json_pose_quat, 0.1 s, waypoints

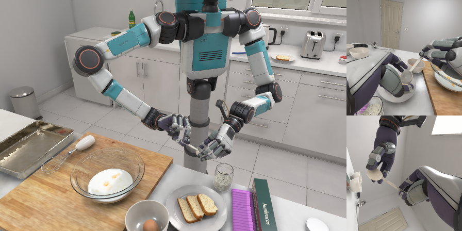R 423 -268 1135, 97 -16 -20, 26 64 72, 0, tips 15 40 121, 24 53 121, 6 54 122, -8 28 65, -17 31 57. L 428 -203 1075, -14 -76 -63, -92 33 -20, 45, tips 15 -16 122, 24 -76 123, 6 -76 123, -8 -30 71, -18 -31 63. Camera 1046 -550 1651, -80 31 -52, 35 94 1
{"right": {"position": [0.423, -0.268, 1.135], "rotation": [0.598, 0.371, 0.680, 0.205], "gripper": 0.000, "thumb": [0.015, 0.040, 0.121], "index": [0.024, 0.053, 0.121], "middle": [0.006, 0.054, 0.122], "ring": [-0.008, 0.028, 0.065], "little": [-0.017, 0.031, 0.057]}, "left": {"position": [0.428, -0.203, 1.075], "rotation": [0.293, 0.483, -0.762, 0.316], "gripper": 0.045, "thumb": [0.015, -0.016, 0.122], "index": [0.024, -0.076, 0.123], "middle": [0.006, -0.076, 0.123], "ring": [-0.008, -0.030, 0.071], "little": [-0.018, -0.031, 0.063]}}

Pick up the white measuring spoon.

{"right": {"position": [0.422, -0.268, 1.135], "rotation": [0.599, 0.368, 0.681, 0.206], "thumb": [0.016, 0.048, 0.118], "index": [0.022, 0.048, 0.119], "middle": [0.005, 0.049, 0.120], "ring": [-0.009, 0.029, 0.063]}, "left": {"position": [0.428, -0.203, 1.076], "rotation": [0.292, 0.479, -0.766, 0.313], "gripper": 0.048, "index": [0.024, -0.078, 0.123], "middle": [0.006, -0.079, 0.123], "ring": [-0.009, -0.032, 0.076], "little": [-0.017, -0.031, 0.067]}}
